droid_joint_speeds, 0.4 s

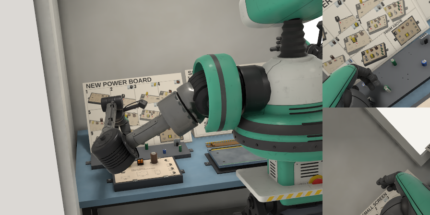R joints 19 16 5 133 33 -55 80, 528 -167 1207, 56 82 -5, 82 -56 11, 96, tips 15 -12 123, 21 106 124, 4 106 125, -13 107 122, -28 104 102. L joints 16 58 -6 94 63 -62 4, 523 409 885, -2 -11 -99, -100 8 1, 49, tips 15 -15 125, 23 -79 125, 6 -78 125, -10 -40 66, -21 -39 60. Torso joints 276. Base. Camera -990 482 1505, 94 -13 -31, -16 -99 -6

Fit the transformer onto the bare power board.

[0.00, 0.00, 0.00, 0.00, 0.00, 0.00, 0.00, 0.00, 0.000, 0.000, 0.000, 0.000, 0.000, 0.000, 0.000, 0.000, 0.000, 0.000, 0.000, 0.000, 0.000, 0.000, 0.000, 0.34, -0.38, -0.08, -0.21, -1.26, -0.40, 1.74, 0.49, 0.000, 0.000, 0.000, 0.000, 0.000, 0.000, 0.000, 0.000, 0.000, 0.000, 0.000, 0.000, 0.000, 0.000, 0.000, -0.001, 0.000, 0.000, 0.000]
